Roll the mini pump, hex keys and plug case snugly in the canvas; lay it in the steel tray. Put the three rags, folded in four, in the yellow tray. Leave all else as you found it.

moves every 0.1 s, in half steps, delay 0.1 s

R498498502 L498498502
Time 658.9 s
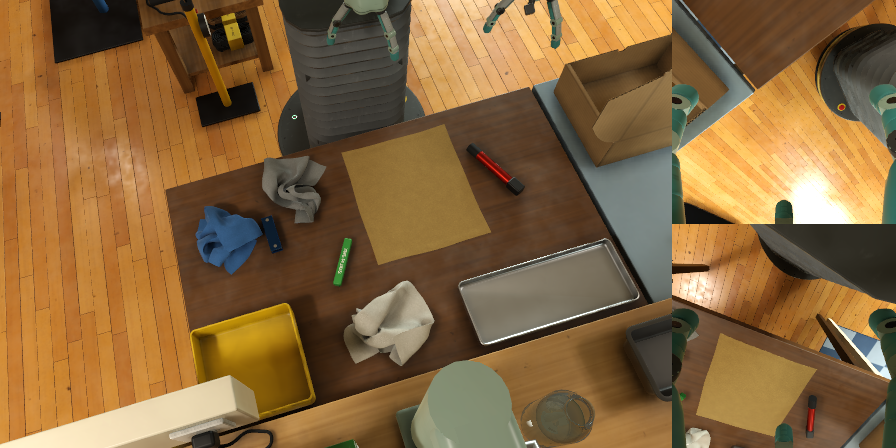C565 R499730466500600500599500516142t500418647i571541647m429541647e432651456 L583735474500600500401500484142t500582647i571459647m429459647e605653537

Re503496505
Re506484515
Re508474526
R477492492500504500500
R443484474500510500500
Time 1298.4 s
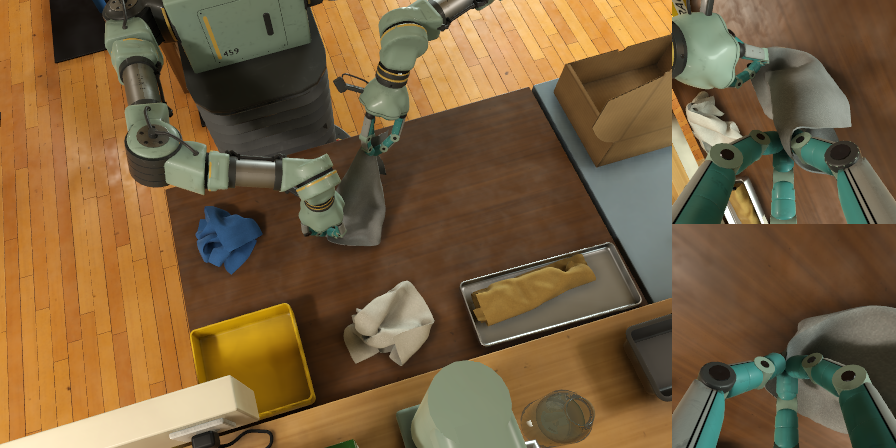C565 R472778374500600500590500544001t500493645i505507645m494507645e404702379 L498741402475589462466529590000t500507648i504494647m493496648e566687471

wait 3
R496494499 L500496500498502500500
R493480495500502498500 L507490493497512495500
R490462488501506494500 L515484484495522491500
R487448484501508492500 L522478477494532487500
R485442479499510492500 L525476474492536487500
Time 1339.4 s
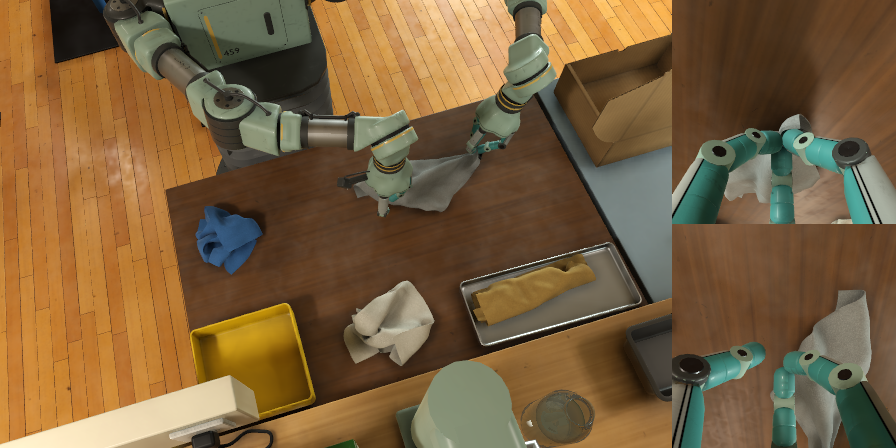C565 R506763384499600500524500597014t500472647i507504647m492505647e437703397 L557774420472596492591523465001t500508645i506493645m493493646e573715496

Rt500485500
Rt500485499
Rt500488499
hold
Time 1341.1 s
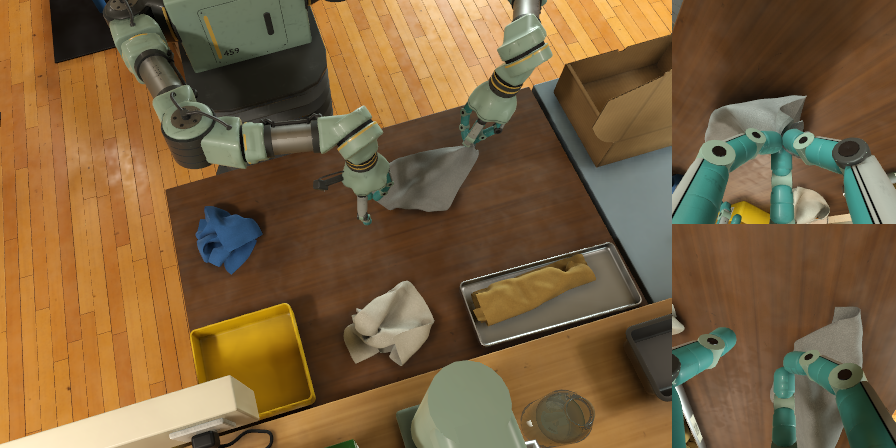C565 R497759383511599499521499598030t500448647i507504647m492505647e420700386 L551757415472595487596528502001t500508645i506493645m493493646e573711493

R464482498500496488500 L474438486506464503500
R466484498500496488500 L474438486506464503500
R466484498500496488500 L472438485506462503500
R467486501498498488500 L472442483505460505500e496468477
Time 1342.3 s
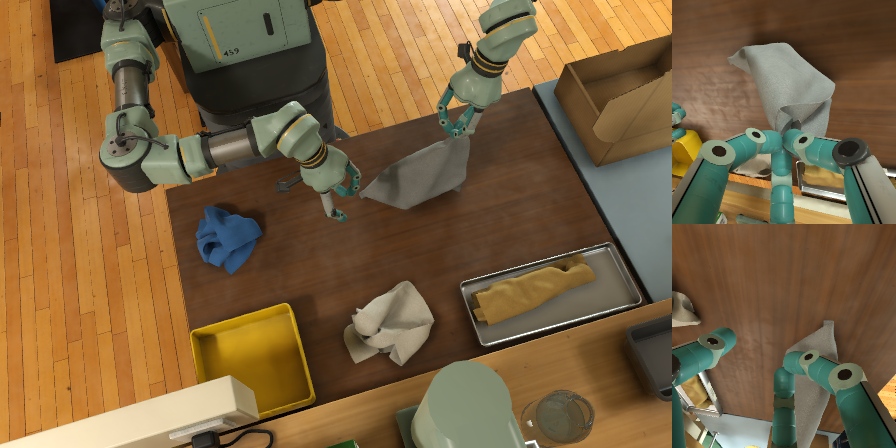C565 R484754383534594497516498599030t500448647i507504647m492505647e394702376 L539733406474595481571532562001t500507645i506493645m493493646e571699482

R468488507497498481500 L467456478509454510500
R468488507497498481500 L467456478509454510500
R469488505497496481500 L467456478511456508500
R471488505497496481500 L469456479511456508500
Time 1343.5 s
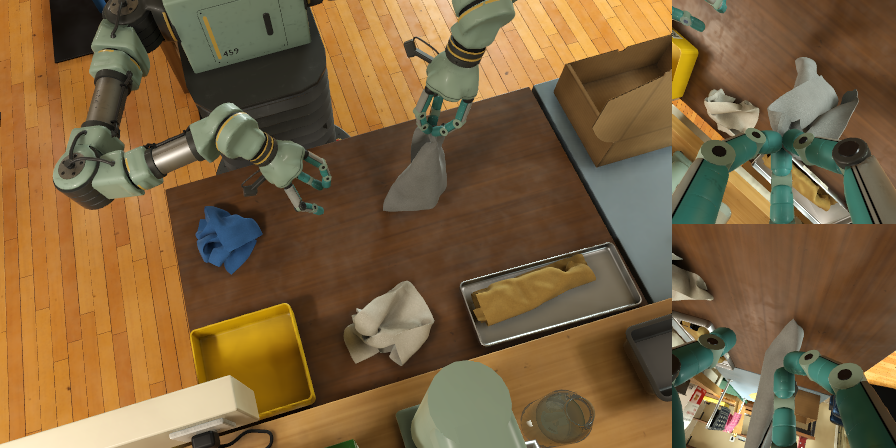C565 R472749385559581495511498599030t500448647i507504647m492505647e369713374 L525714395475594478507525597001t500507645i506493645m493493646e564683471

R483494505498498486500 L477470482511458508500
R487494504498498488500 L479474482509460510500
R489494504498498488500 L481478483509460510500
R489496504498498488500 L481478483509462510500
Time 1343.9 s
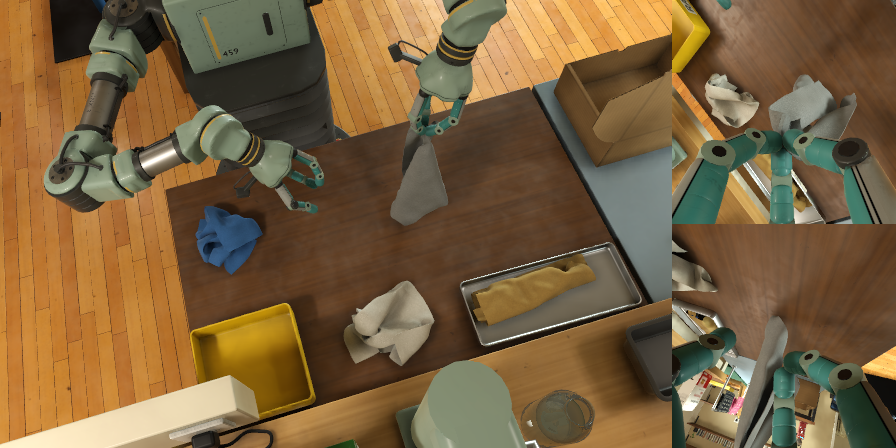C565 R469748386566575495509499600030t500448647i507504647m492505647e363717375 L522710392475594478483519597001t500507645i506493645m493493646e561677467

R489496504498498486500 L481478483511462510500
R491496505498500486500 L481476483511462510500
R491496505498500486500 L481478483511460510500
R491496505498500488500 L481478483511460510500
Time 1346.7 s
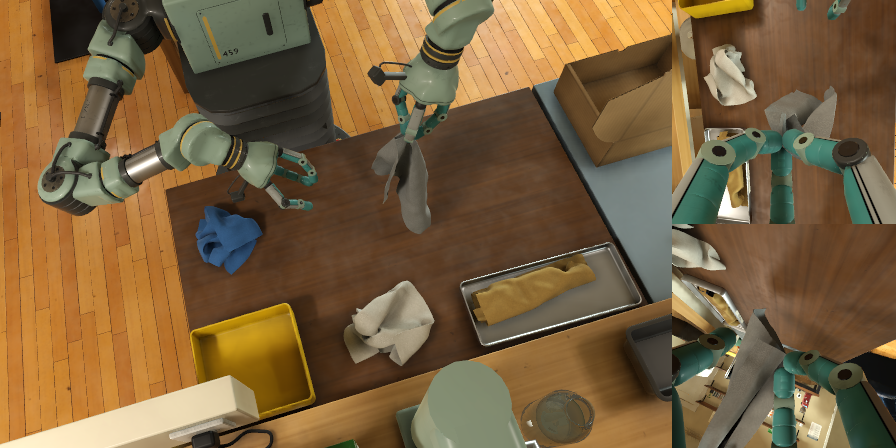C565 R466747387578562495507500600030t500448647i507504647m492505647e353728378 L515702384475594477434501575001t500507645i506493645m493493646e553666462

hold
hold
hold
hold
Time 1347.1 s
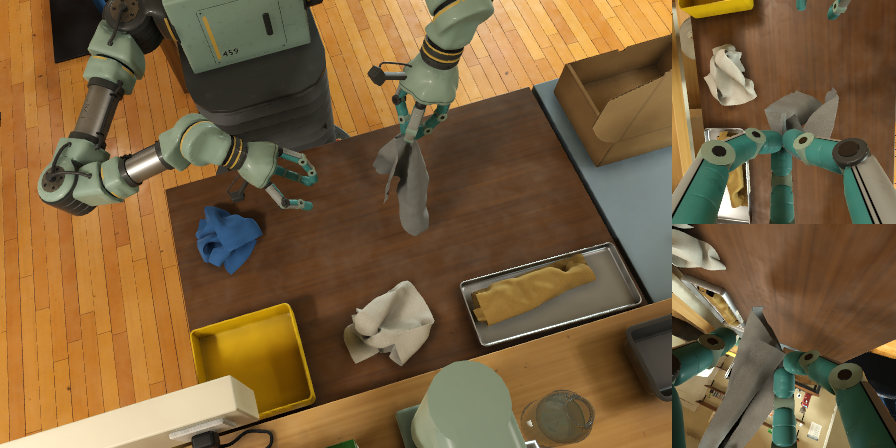C565 R466747387578562495507500600030t500448647i507504647m492505647e353728378 L515702384475594477434501575001t500507645i506493645m493493646e553666462

hold
hold
hold
hold
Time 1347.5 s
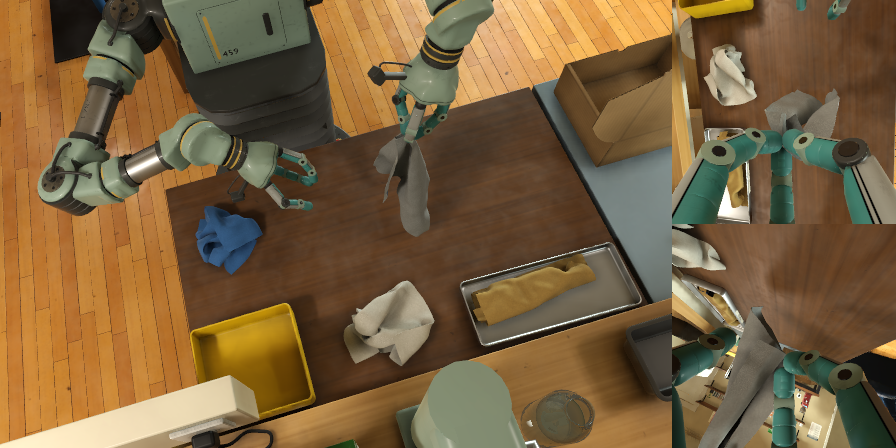C565 R466747387578562495507500600030t500448647i507504647m492505647e353728378 L515702384475594477434501575001t500507645i506493645m493493646e553666462

hold
hold
hold
hold
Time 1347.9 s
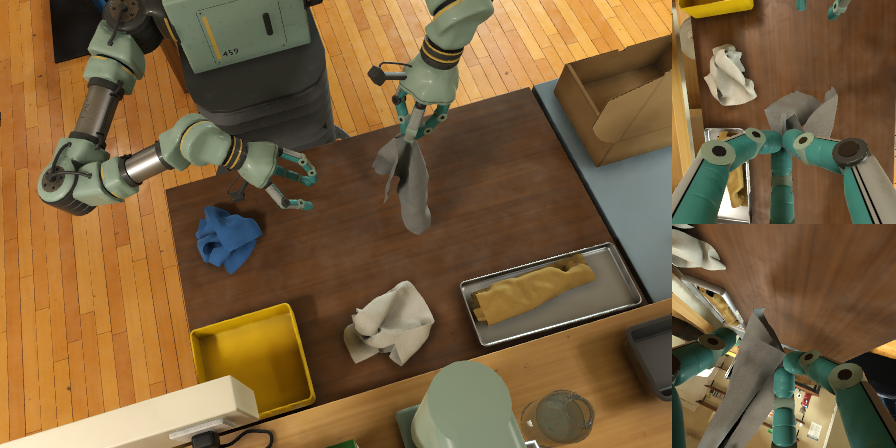C565 R466747387578562495507500600030t500448647i507504647m492505647e353728378 L515702384475594477434501575001t500507645i506493645m493493646e553666462

hold
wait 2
R504498501501496496500t500508500i517510500m483509500 L498498502498506498500
R510500500500494490500t500511500 L498498502496514497500
R516502499500492486500t500512500 L498498502496520497500
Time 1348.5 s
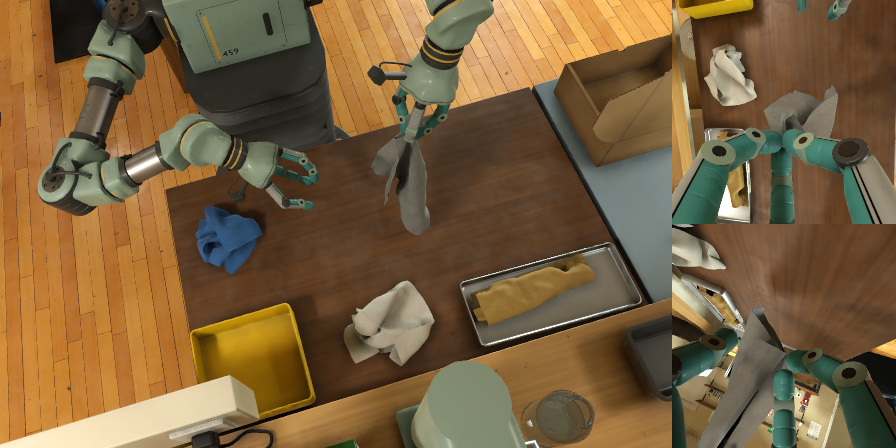C565 R467747387579562495506499600037t500452647i514508647m486508647e353728378 L515702384475594477435501576001t500507645i506493645m493493646e553666462

R519504497500492486500t500512500 L500498502496522497500
R519504495501490484500t500513500 L500498502496522497500
R519502495501490484500t500502499i498499499m502499499 L500498502494522497500
R519502497501490484500t500506498i491495496m510495496 L497498504494522497500
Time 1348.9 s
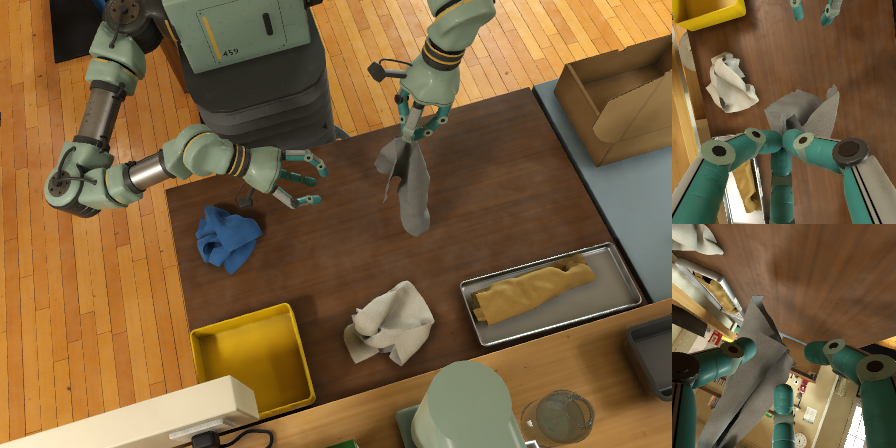C565 R470748386583556499502499600042t500467647i524514647m476514647e354733379 L515702384474594478444503583001t500507645i506493645m493493646e553668461

R519502497501490484500t500502499i499499499m501500499 L497498504495522495500
R519502497503490484500t500509498i495497498m505497498 L498498502495522495500
R519502495503492484500t500511498i492496497m508496497 L498498502495522495500
R519502495501492484500t500509497i491495496m509495496 L498498502494522497500
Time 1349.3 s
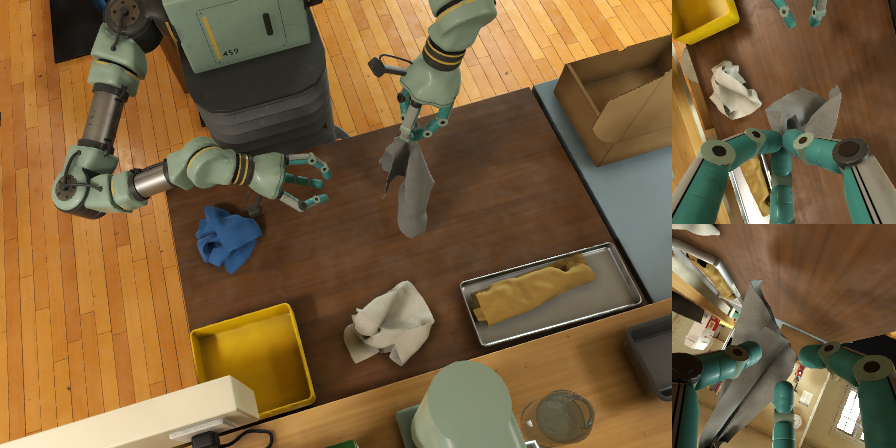C565 R473748385587548505496498600031t500473645i519511645m481511645e354738381 L515702384473594479455507589001t500507645i506494645m493493646e553669460

R519504497501492484500t500497502i507504503m493504503 L498498502496524497500
R519504497501490484500m489506504 L498498502496524497500
R517504497501490484500 L498498502496522497500
R517502495501490484500 L498498502494522497500
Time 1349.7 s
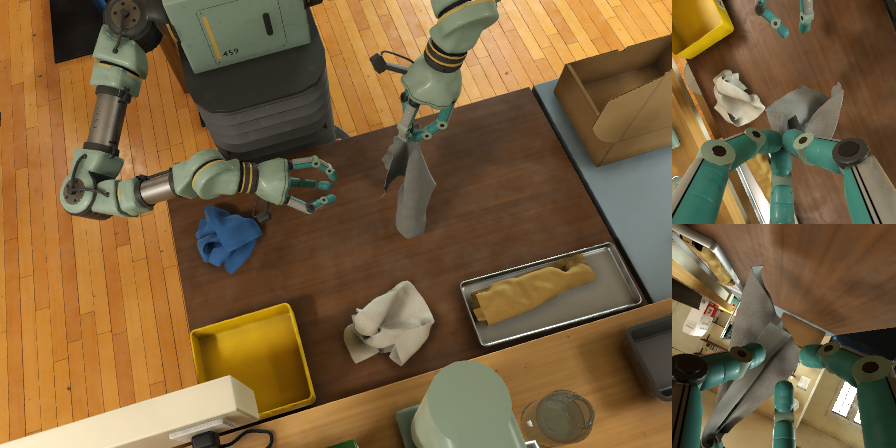C565 R476749385591541509491498600035t500473646i521512646m479512646e355743382 L515703384472594480466510594001t500507645i506494645m493493646e554670459

R519502495501492484500 L498498502494522497500
R519502497503492484500 L497498504495522495500
R519502497502492486500 L498498502495522495500
R519504495500490486500 L498498502495522495500
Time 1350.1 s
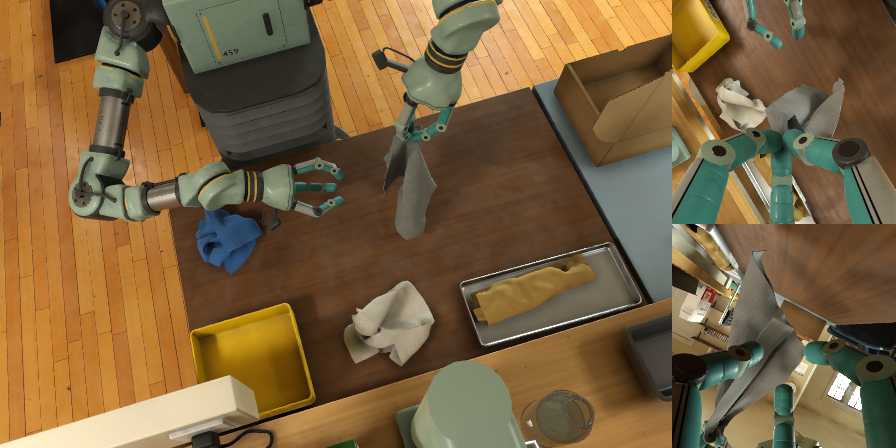C565 R480750384593533514486498599039t500472647i524514647m476514646e357748383 L515703384472594481477513597002t500507645i507494645m493493646e554671458

R519502495501490484500 L498498502494524497500
R519504495501490484500 L498498502496524497500
R519502495501492484500 L498498502496522497500
R519502497501492484500 L498498502496522497500
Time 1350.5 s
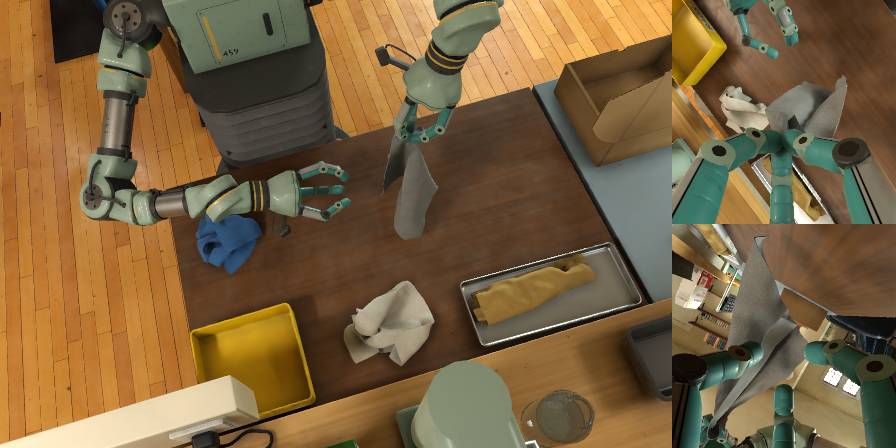C565 R483750383595526519480499598039t500472647i524514647m476514646e360752385 L515703384471594482490516598002t500507645i507494645m493493646e554673457

R519502497501492484500 L497498504494522497500
L497498504496516497500
R506500499501496494500
hold
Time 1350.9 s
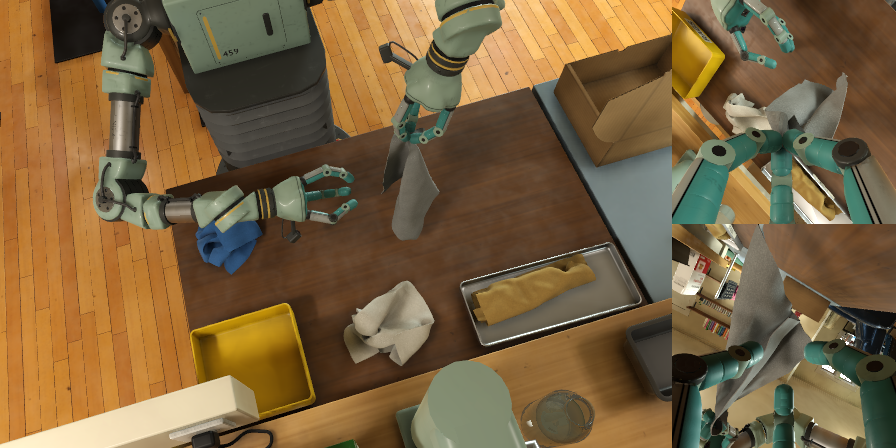C565 R486751382595519523476500597039t500472647i524514647m476514646e364758387 L515703384470594483500518598002t500507645i507494645m493493646e554674457

R500496502
hold
hold
hold
hold
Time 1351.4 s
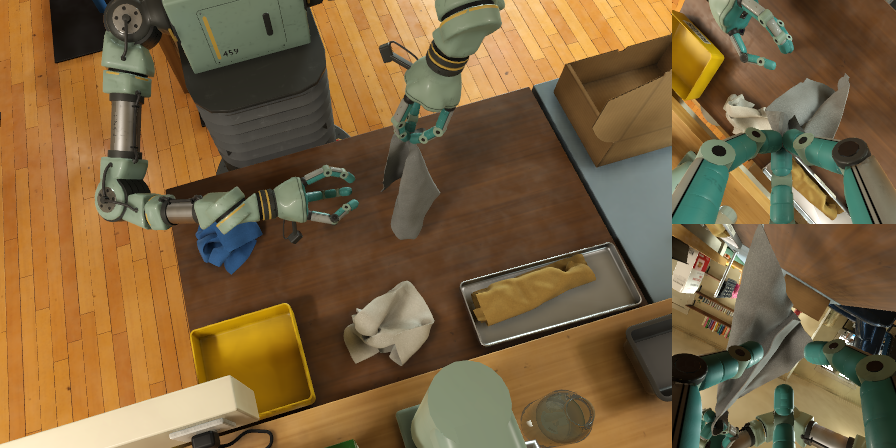C565 R486751382595518524476500597039t500472647i524514647m476514646e365758387 L515703385470594483501518598002t500507645i507494645m493493646e554674456

hold
hold
hold
hold
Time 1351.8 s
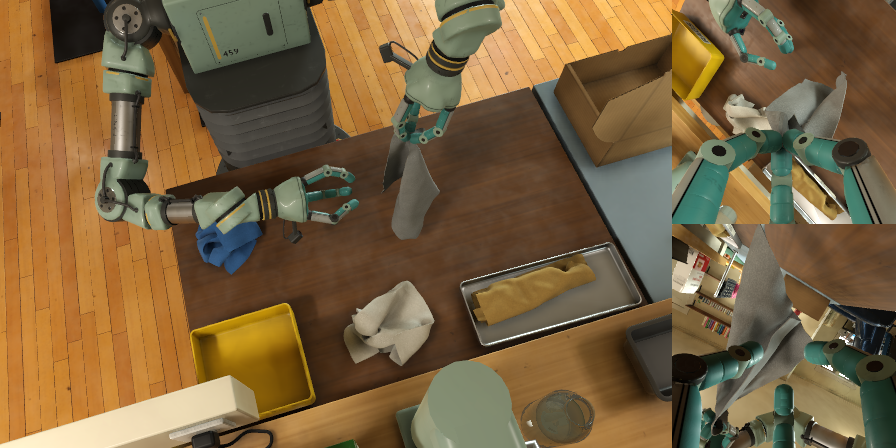C565 R486751382595518524476500597039t500472647i524514647m476514646e365758387 L515703385470594483501518598002t500507645i507494645m493493646e554674456

hold
R498496502
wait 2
R504498503500498500500
R514500502500494500500
R522500504500490500500
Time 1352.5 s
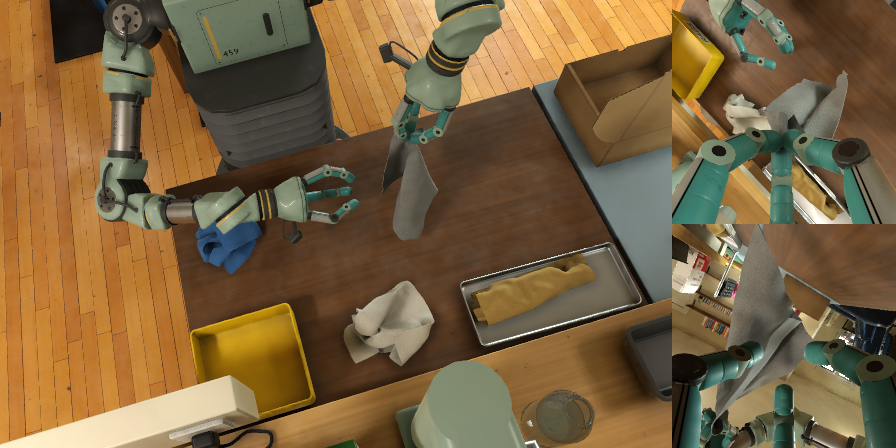C565 R486751382595518524476500597039t500472647i524514647m476514646e365758387 L515703385471594483501518598002t500507645i507494645m493493646e554674456

R528500505500488500500
R528500503500488500500
R530502505500488500500
R530502503500488500500
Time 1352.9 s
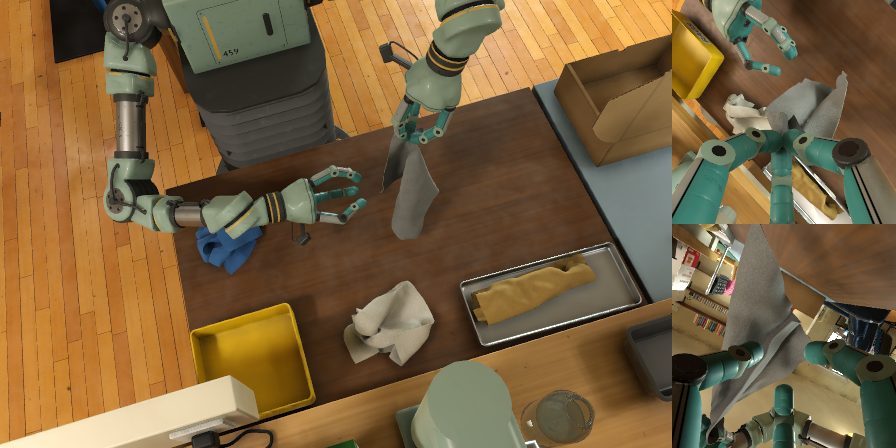C565 R490751383594518529470500596039t500472647i524514647m476514646e370759387 L515703385471594483501518598002t500507645i507494645m493493646e554674456

R530502505500486498500e547496496
R530502503500486498500e547494496
R528502505500486500500e547494498
R528500505498490500500e543494499
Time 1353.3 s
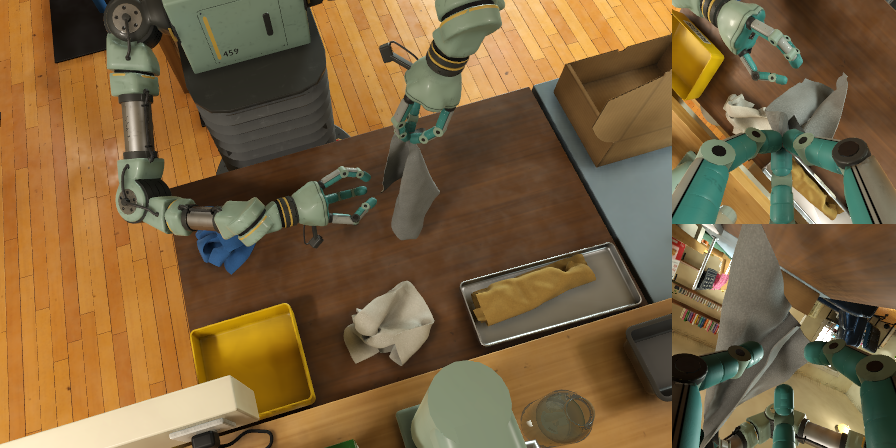C565 R495752383592518536464499593039t500472647i524514647m476514646e377758386 L515703385471594483501518598002t500507645i507494645m493493646e554674456

R523498508
R523500510
R520500512
R520500512
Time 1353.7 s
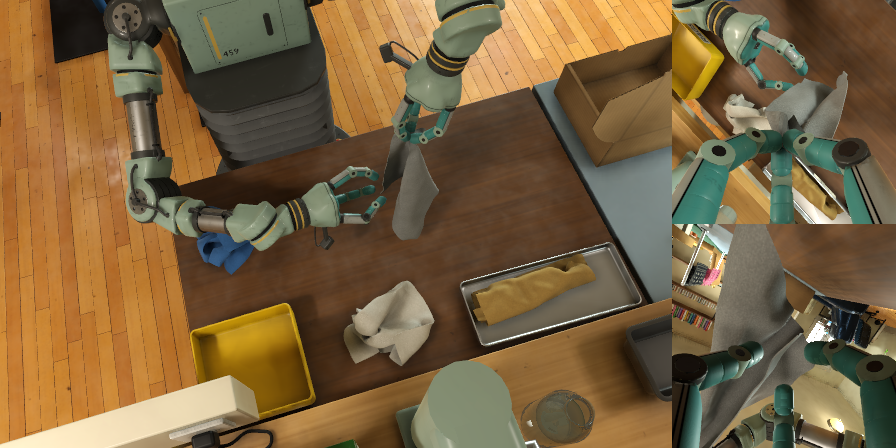C565 R499752384590518540460500591039t500472647i524514647m476514646e382758386 L515703385470594483501518598002t500507645i507494645m493493646e554673456

R520498512
R518498511
R518498511
R520500512
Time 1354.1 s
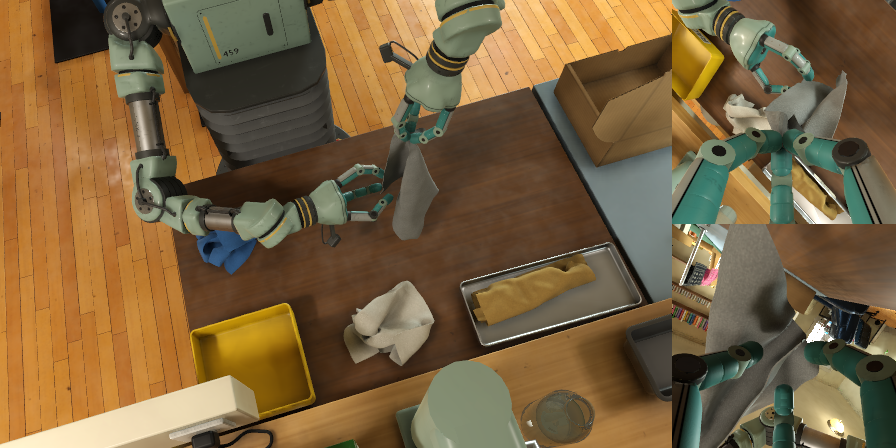C565 R503753385590518540460500591039t500472647i524514647m476514646e385758386 L515703385470594483501518598002t500507645i507494645m493493646e554674456

R520500512
R517498509
hold
hold
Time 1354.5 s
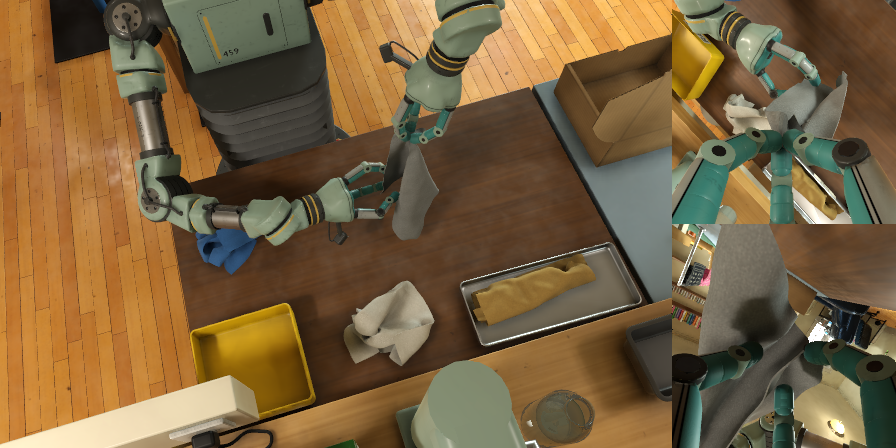C565 R506753387590518540460500591039t500472647i524514647m476514646e388758387 L515703385470594483501518598002t500507645i507494645m493493646e554674456

hold
R498498502
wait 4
R496498501
hold
hold
hold
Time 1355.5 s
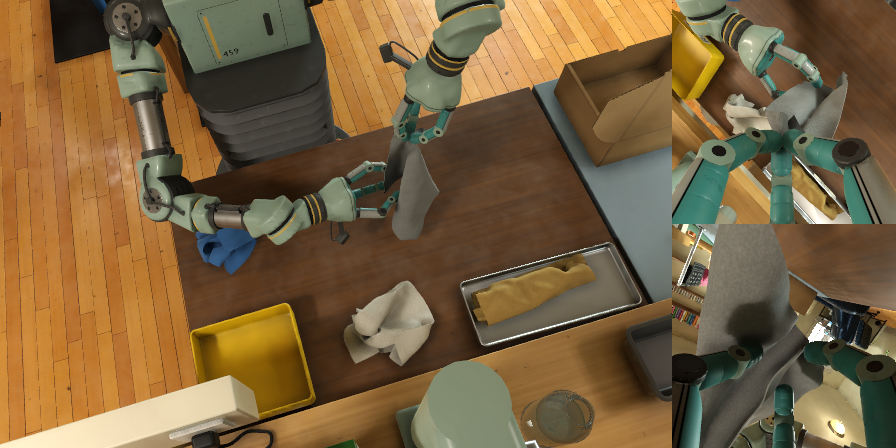C565 R507753387590518540460500591039t500472647i524514647m476514646e389758387 L515703385470594483501518598002t500507645i507494645m493493646e554673456

Rt500501500i499499500
Rt500505500i495497500m504498500
hold
Rt500505500i495497500m504498500
Rt500505500i495497500m504498500
Rt500505500i495497500m504498500
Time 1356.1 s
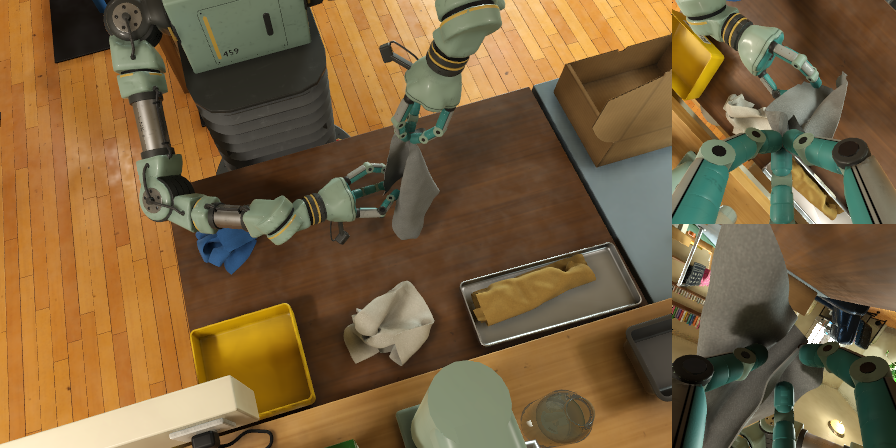C565 R507753387590518540460500591030t500477647i519511647m479512646e389758387 L515703385470594483501518598002t500507645i507494645m493493646e554673456

Rt500505500i495497500m504498500
Rt500505500i495497500m504497500
Rt500505500i495497500m504497500
Rt500505500i495497500m504497500
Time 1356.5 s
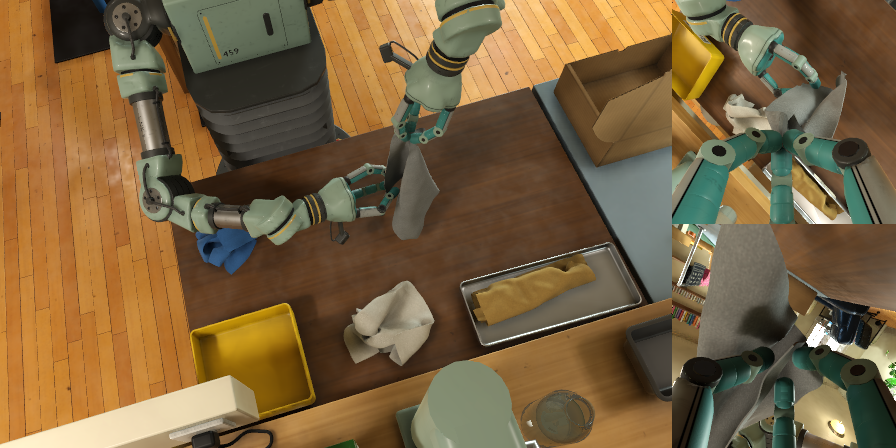C565 R507753387590518540460500591019t500483647i514508647m484510647e389758387 L515703385470594483501518598002t500507645i507494645m493493646e554673456

Rt500505500i495497499m504498500
Rt500505500i494497499m505498500
Rt500505500i495497500m505498500
Rt500505500i496498500m505497500
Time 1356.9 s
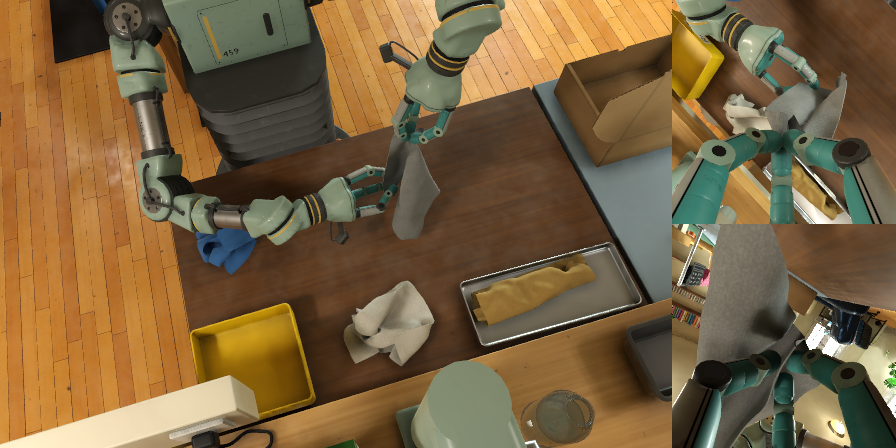C565 R507753387590518540460500591006t500489647i508505647m488507647e389758387 L515703385470594483501518598002t500507645i507494645m493493646e554673456

Rt500506500i495497500m505497500
Rt500507499i494496499m505497500
Rt500503498i493495498m506496499
Ri496497497m508495498
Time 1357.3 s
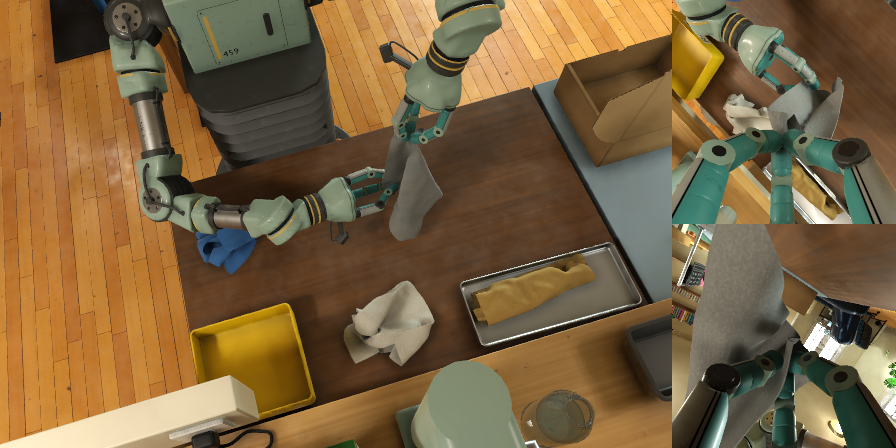C565 R507753387590518540460500591003t500491649i507505649m491506648e389758387 L515703385470594483501518598002t500507645i507494645m493493646e554673456

Rt500511495i489492493m510494494
Rt500520490i479487485m519488486
Rt500527484i471482475m527483476
Rt500527483i469480473m529481475
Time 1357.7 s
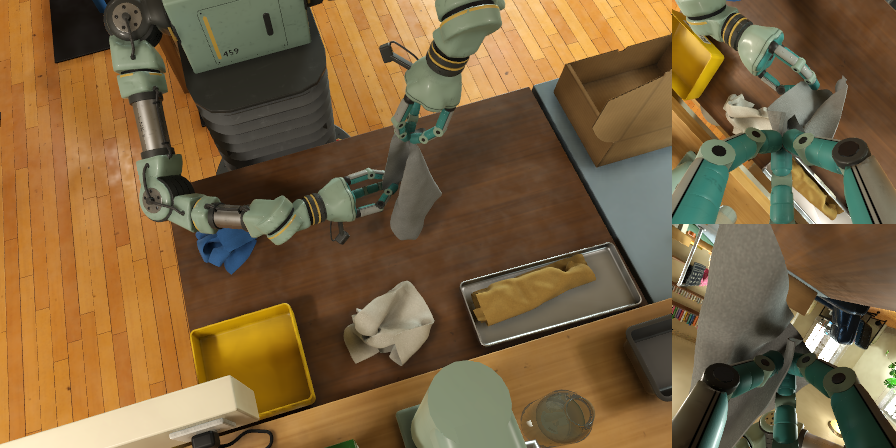C565 R507753387590518540460500591000t500492648i505505649m494506648e389758387 L515703385470594483501518598002t500507645i507494645m493493646e554674456

Rm528481475
hold
hold
hold
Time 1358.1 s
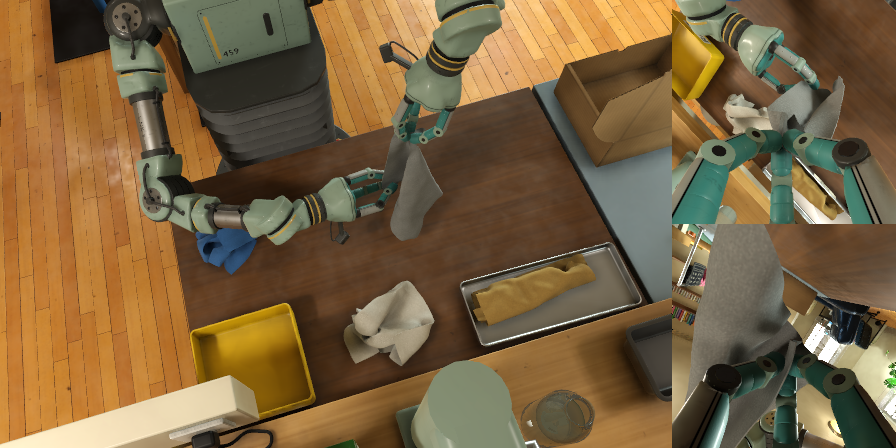C565 R507753387590518540460500591000t500493648i504506648m494506648e389758387 L515703385470594483501518598002t500507645i507494645m493493646e554674456

hold
hold
hold
hold
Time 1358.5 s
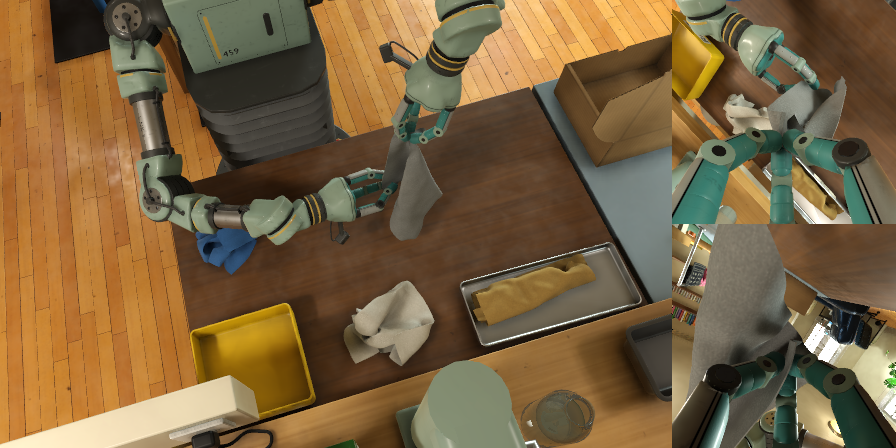C565 R507753387590518540460500591000t500493648i504506648m494506648e389758387 L515703385470594483501518598002t500507645i507494645m493493646e554673456

hold
hold
hold
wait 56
R486490500499504506500 L496496499498502500500
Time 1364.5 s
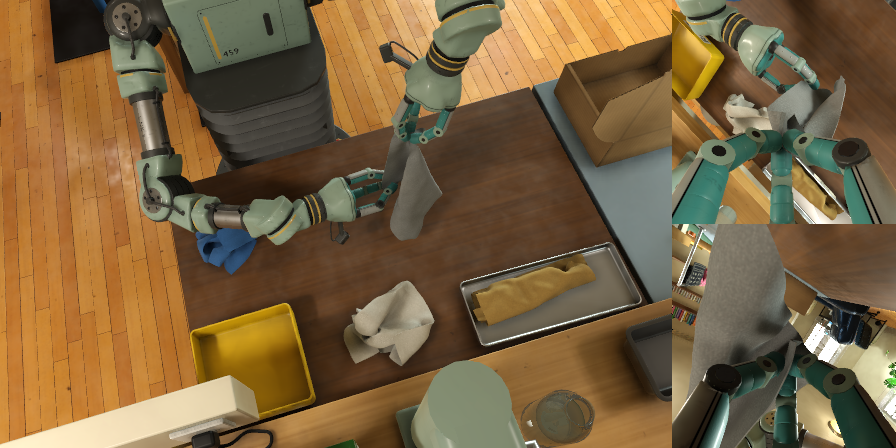C565 R507753387590518540460500591000t500493648i504506648m494506648e389758387 L515703385470594483501518598002t500507645i507494645m493493646e554673456

R476484498498508512500 L496494497498504500500
R466478494495512515500 L494494497
R464476494493512517500 L492494497498504498500
R463474494493514517500 L492494497498506498500
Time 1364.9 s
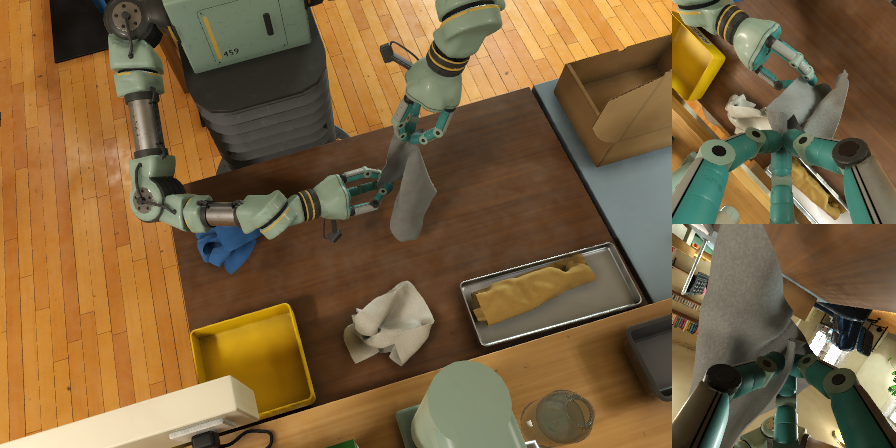C565 R504752386590524536464499593000t500493648i504506648m494506648e385755385 L515703384470594483503518598002t500507645i507494645m493493646e554674456

R463474494493514517500 L495494495
R463474494495514519500 L497494495498506500500
R463474494495514519500e464432474 L495496495
R463474494495514519500e467430476 L494496497498504500500
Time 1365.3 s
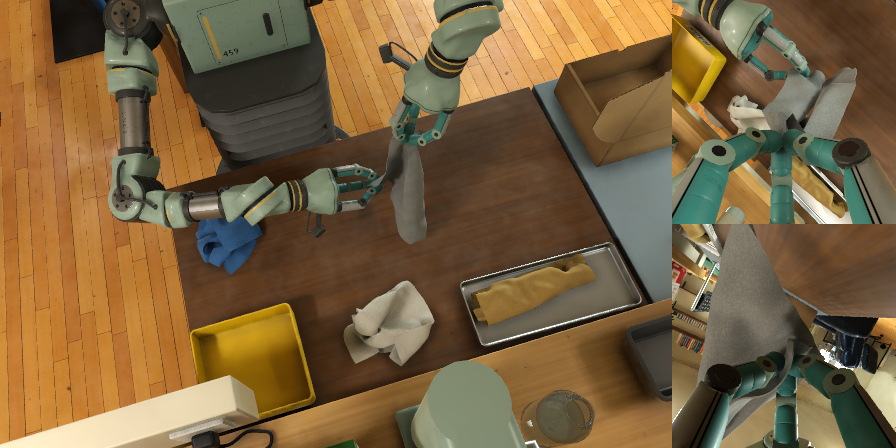C565 R498749385590534528471499596000t500493648i504506648m494506648e378747381 L514702383470594483506519598002t500507645i507494645m493493646e553673455

R463476494495514519500 L494496497498504498500
R463476494493512519500 L495494495498506498500
R463476494493514519500 L495494495498506498500
R462474498494514521500 L493496493498506500500
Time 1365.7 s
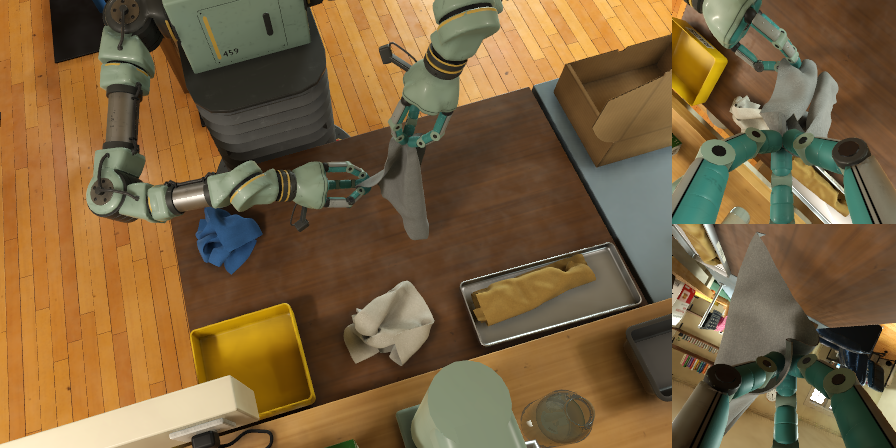C565 R493745383588544520478499597000t500493648i504506648m494506648e373736377 L514702382471594483508520598002t500507645i507494645m493493646e553673454

R463472502496516522500 L493500493498508500500
R463472506498518524500 L493502491496508497500
R462472508498520526500 L493502491496508497500
R460472508498520526500 L494502489496508497500
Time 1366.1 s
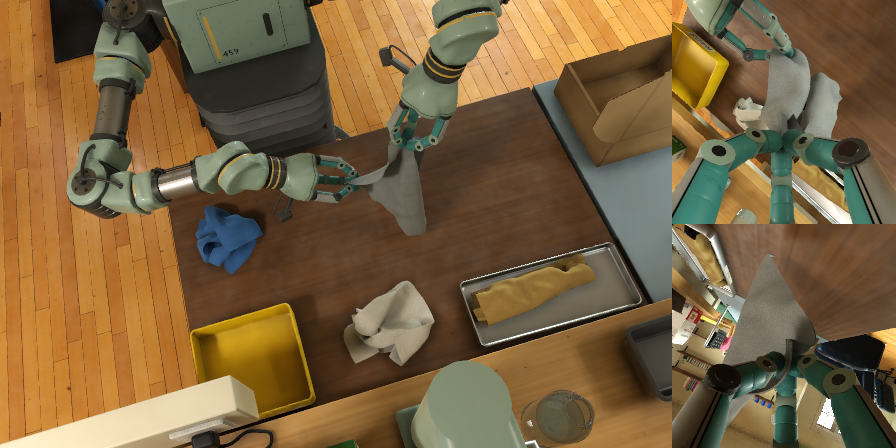C565 R487742383583554512486499599000t500493648i504506648m494506648e369725375 L513702381471594483512521597002t500507645i507494645m493493646e552674453

R460470508498520526500 L494504489496508497500
R460470508500520526500 L494504489498508498500
R462470508500520526500 L492504488498508500500
R462472508500518526500 L492504488498508500500
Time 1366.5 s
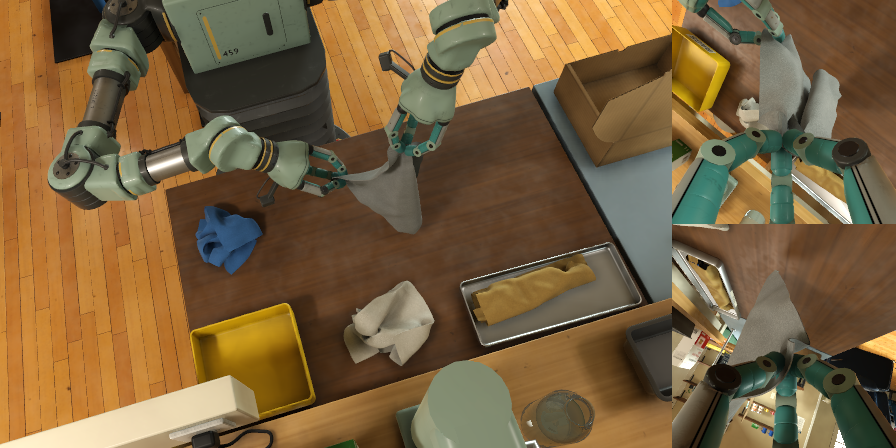C565 R481738383576565503497499600000t500493648i504506648m494506648e368713375 L513703379471594483517522596002t500507645i507494645m493493646e551674451

R462472508497518528500 L492504488496510499500
R464470506499518528500 L492510488496510497500
R466470507501518531500 L492516488496510497500
R469470505505516531500 L492522488496512497500
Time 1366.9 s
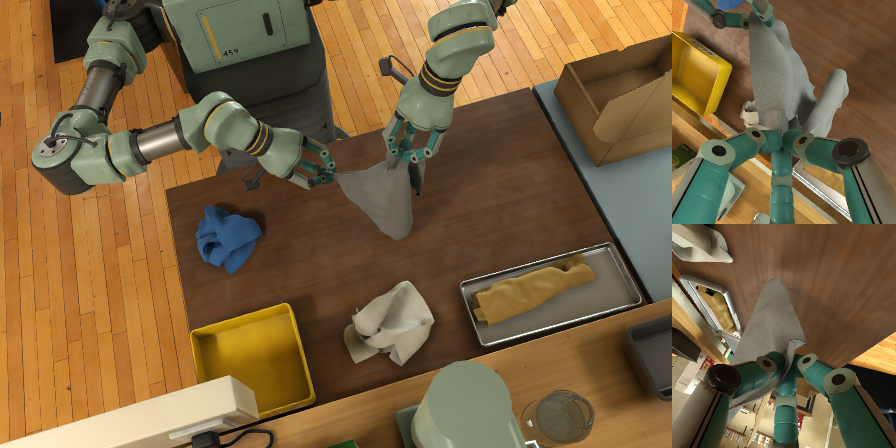C565 R476734384566575495507500600000t500493648i504506648m494506648e368699376 L512705376470594483521523595002t500507645i507494645m493493646e550675449

R469470505505516533500 L492524487494512497500
R471470505505516533500 L490526486494512497500
R470468507505516533500 L490526486496512497500
R471468505505516533500 L490526488496512497500
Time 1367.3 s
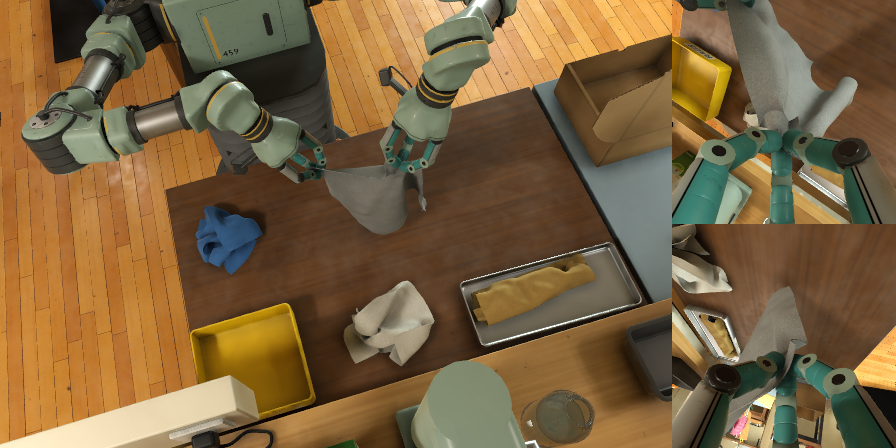C565 R471731384551586492516499599000t500493648i504506648m494506648e371686378 L511709374471594483528525593002t500507645i507494645m493493646e550678447

R471470505505516531500 L490526488496512497500
R475476502506514527500 L492528488498512498500
R484482501504510523500 L491530490500510498500
R488484500505508521500 L493532491502508498500
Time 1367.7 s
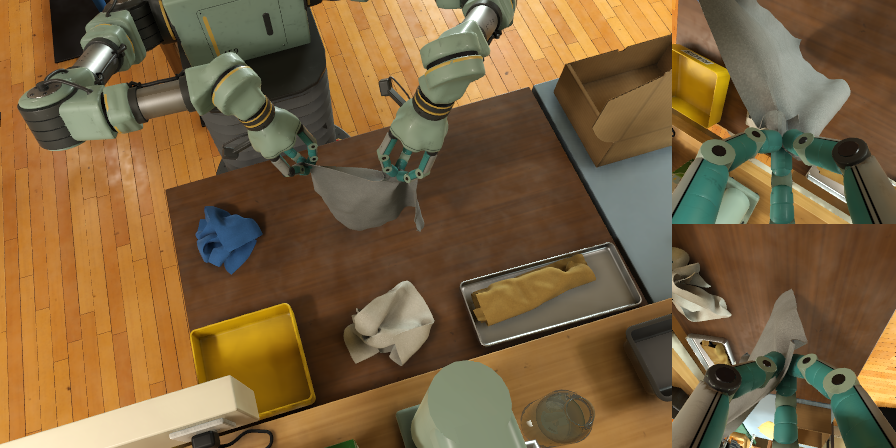C565 R466727385536593491524500597000t500493648i504506648m494506648e375675382 L510713372471594484534526590002t500507645i507494645m493493646e550681444

R492486499505506519500 L493532491502508498500
R492488499505506519500 L493532493504508499500
R494488499505506517500 L493532493504508499500
R494488499505508517500 L493532493504508499500
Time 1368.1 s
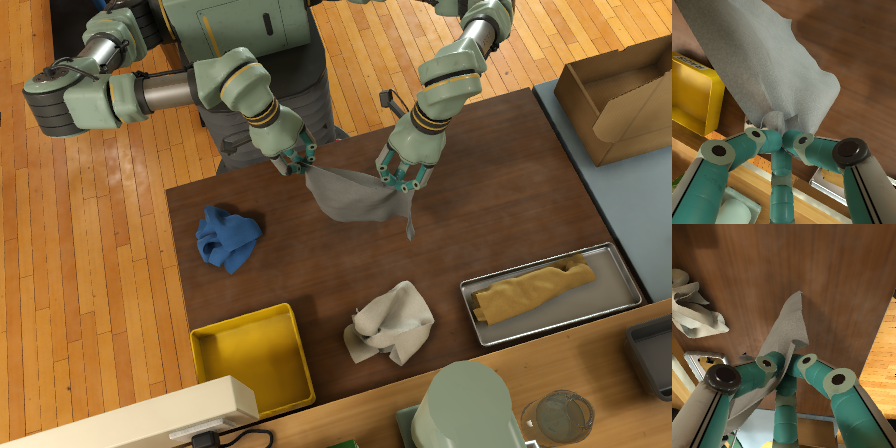C565 R465725384526596493527500596000t500493648i504506648m494506648e379670385 L509719370471595487538524589002t500507645i507494645m493493646e550684442

R492488499505508517500 L493534493504506499500
R492488499505508517500 L493532493504506499500
R492488499503506517500 L493532493504506499500
R494490499502504512500 L495522495502506498500
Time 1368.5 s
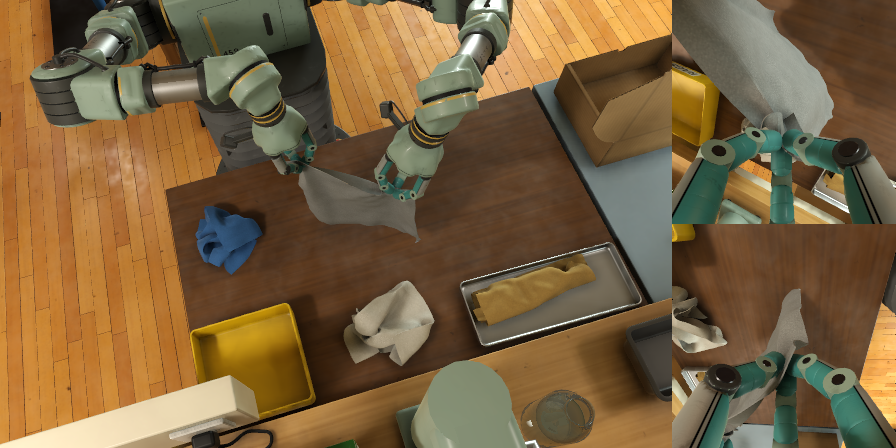C565 R464724384517598495531500595000t500493648i504506648m494506648e383667387 L508724369471595490541522588002t500507645i507494645m493493646e549687439

hold
hold
hold
hold
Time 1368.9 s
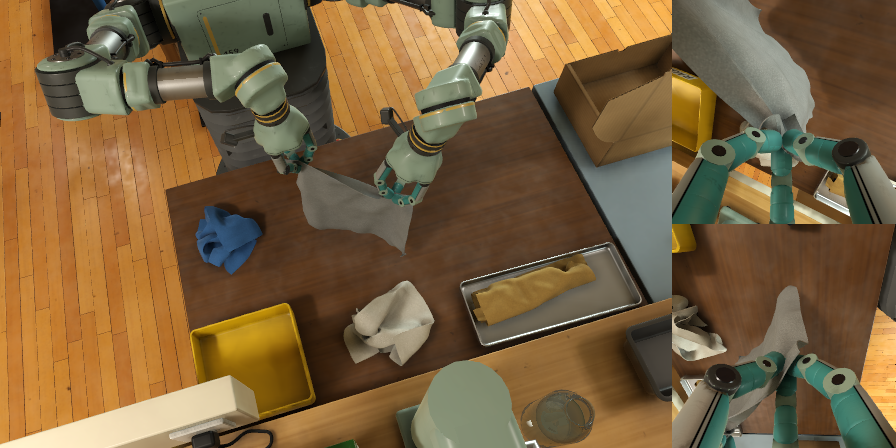C565 R464723384512599495533500595000t500493648i504506648m494506648e386665388 L508727368471595491543521588002t500507645i507494645m493493646e548689438

R498498502
hold
hold
hold
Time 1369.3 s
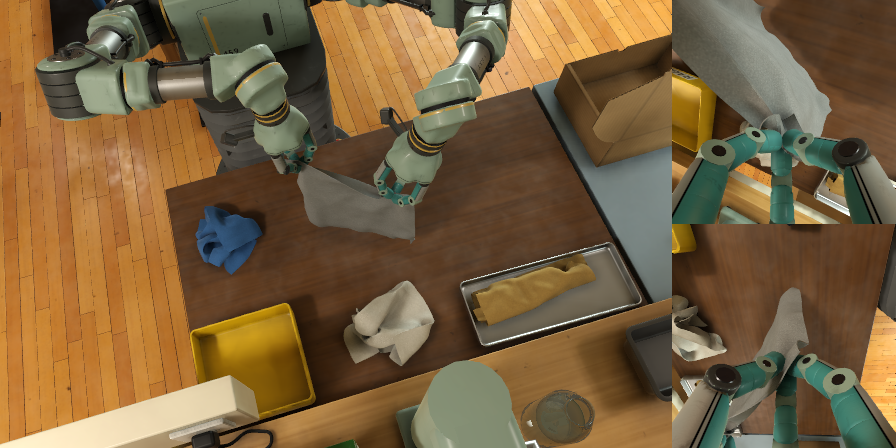C565 R464723383512599495533500595000t500493648i504506648m494506648e386665388 L508727368471595491543521588002t500507645i507494645m493493646e548689438

hold
hold
hold
hold
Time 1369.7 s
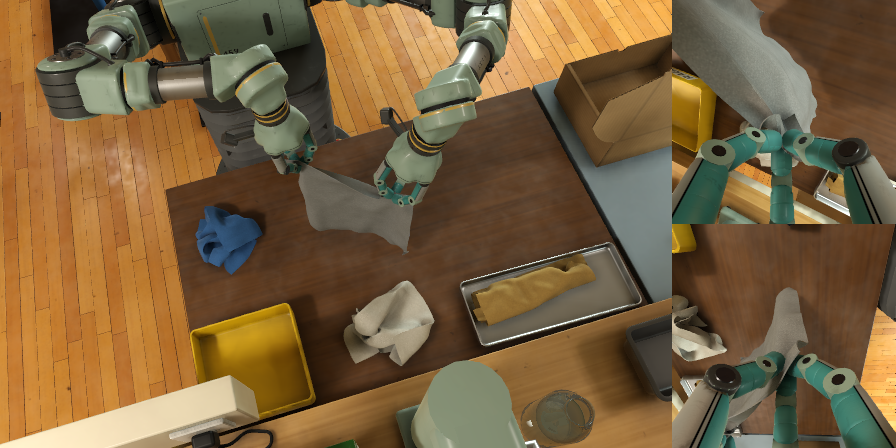C565 R464723383512599495533500595000t500493648i504506648m494506648e386665388 L508727369471595492543521588002t500507645i507494645m493493646e548689438

hold
hold
hold
hold
